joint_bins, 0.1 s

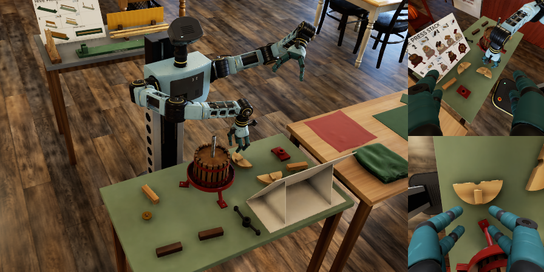R joints 101 0 -99 74 104 -86 78, 451 74 865, -3 -1 -100, 100 -9 -3, 39, tips 19 -28 131, 19 28 131, -19 28 131, -19 -28 131. L joints 115 73 -68 80 -51 102 -122, 444 339 1183, 30 -67 -68, -89 -45 5, 112, tips 19 66 131, 19 -66 131, -19 -66 131, -19 66 131. Torso joints 572. Base. Camera 1493 -930 2046, -62 48 -62, 58 82 5

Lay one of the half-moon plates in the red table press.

126 126 128 126 126 128 126 92 128 128 128 128 128 128 128 128 128 128 128 128 128 128 128 129 128 128 128 255 128 128 128 128 128 128 128 128 128 128 128 128 129 128 128 128
